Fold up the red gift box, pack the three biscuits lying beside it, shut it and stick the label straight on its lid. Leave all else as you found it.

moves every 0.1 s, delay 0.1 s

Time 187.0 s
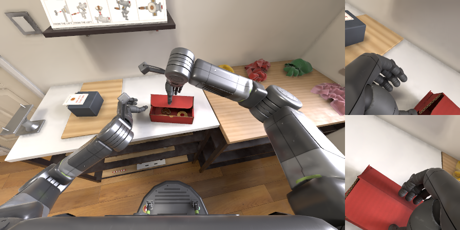C553 R499595346489599493504507600049t514516624i521579625m504580626r488580621l473582609e578567310 L465598339550555567581498442049t515485624i521421626m504422626r488423622l472419609e401611263

R500506489512503500500t501499501 L486496507496518508500
R500504493507502500500 L487497509496518507500
R501501496503501500500t501499500 L488496511496518506500
Rt501499500 L488497512496518506500
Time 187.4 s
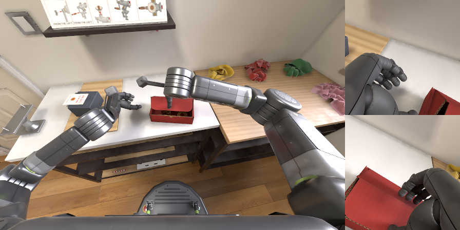C553 R499597343490599507508494600050t514515625i521579625m504581626r488580621l473582609e579570309 L459598342558564550563503422050t515486624i521421626m504421626r488420621l473418609e386598260

Rm501498499 L488498513496518507500
L490499513496518507500
L491499514495518506500
Rm500498500 L493499514495518506500
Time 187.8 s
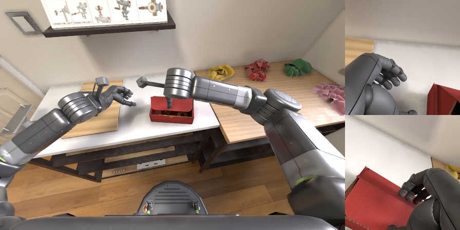C553 R499597343490599507508494600050t515514624i521579625m504580625r488580621l473582609e579570309 L455598347562572530540503409050t515486624i521421626m504421626r488420621l473418609e378586259

Rt501500500 L494499514496518507500
L495501513498518507500
L496501513500518507500
L499503513502518507500
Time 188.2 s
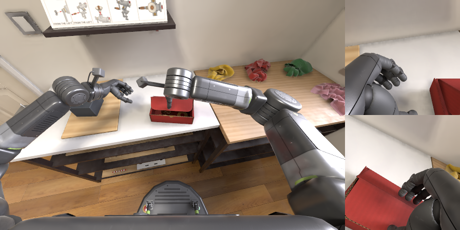C553 R499597343490599507508494600050t515514624i521579625m504580625r488580621l473582609e579570309 L452598352560579510516501401050t515486624i521421626m504421626r488420621l473418609e377580263

Rm500498500 L500504513503519507500
L501506514503519507500
L502505514503518507500
Rm499497500 L504507514502518507500
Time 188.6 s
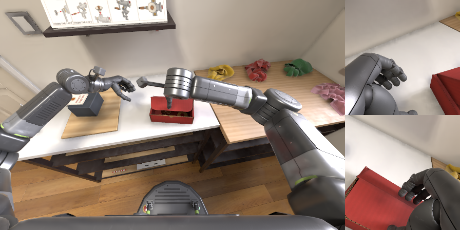C553 R499597343490599507508494600051t515514624i521579625m504580625r488580621l473582609e579570309 L451601359552585496486505401050t515486624i521421626m504421626r488420621l473418609e381579272

L505507515502518507500
L506507515503519507500
R501500499 L507508514503519507500
L508508513503518507500
